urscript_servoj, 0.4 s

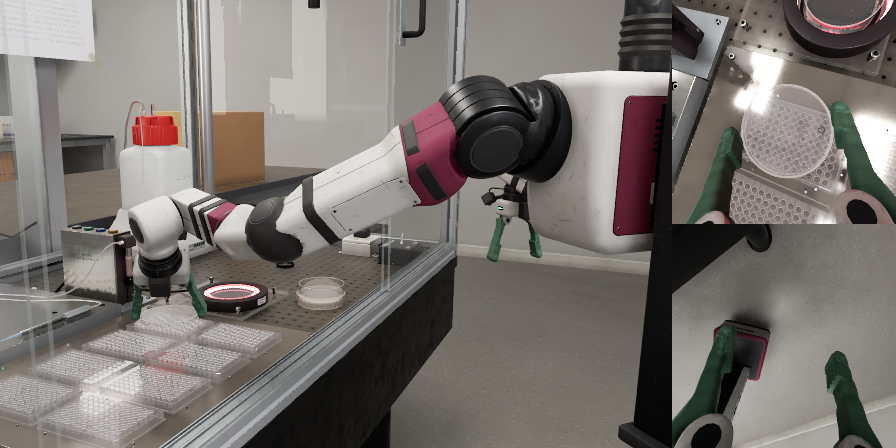R joints 53 7 63 12 -113 13, 562 -212 72, 0 0 -100, 0 -100 0, 100. L joints 31 50 54 62 -68 145, 538 536 34, 52 -13 -85, -23 -97 0, 98. Torso joints 766. Camera -552 635 391, 92 -35 -19, -35 -94 1
servoj([0.9184, 0.1139, 1.1027, 0.2015, -1.9774, 0.2317]) # right
rq_move(0) # right
servoj([0.5391, 0.8752, 0.9368, 1.0799, -1.1805, 2.5385]) # left
rq_move(5) # left
set_torso([0.766])

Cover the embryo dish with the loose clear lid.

servoj([0.9209, 0.1151, 1.0949, 0.2028, -1.9729, 0.2307]) # right
servoj([0.5569, 0.8748, 1.0361, 1.0378, -1.2457, 2.6414]) # left
rq_move(102) # left
